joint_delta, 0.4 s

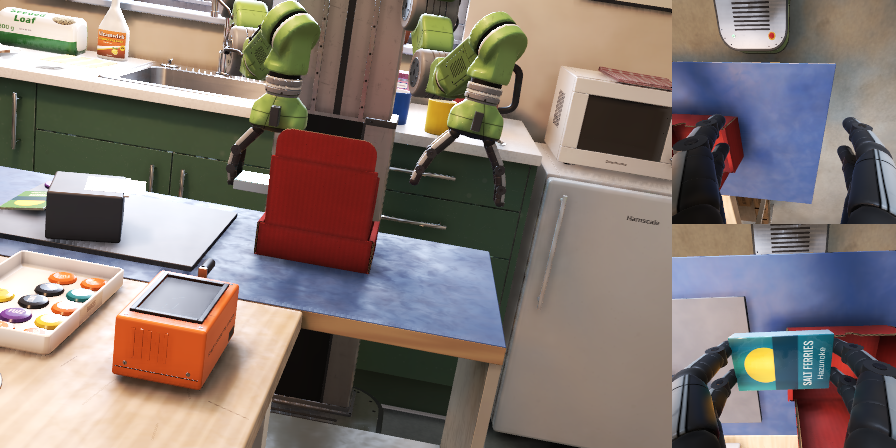R joints -23 -12 54 69 123 143 56, 453 -43 98, 0 -1 -100, 0 100 -1, 104, tips 18 -62 147, 18 57 147, -18 58 147, -18 -61 147. L joints 17 -35 68 83 67 -148 -45, 400 271 130, 7 -8 -99, 2 100 -8, 126, tips 18 74 147, 18 -74 147, -18 -74 147, -18 74 146. Torso joints 814. Base. Camera 1787 180 452, -95 -7 -29, -12 98 14

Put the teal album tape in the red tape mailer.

R413640400418567415649485t500513502i500479501m500479501r500523502 L500500502499502499501500i500500500m500500500r500500500 B500500500
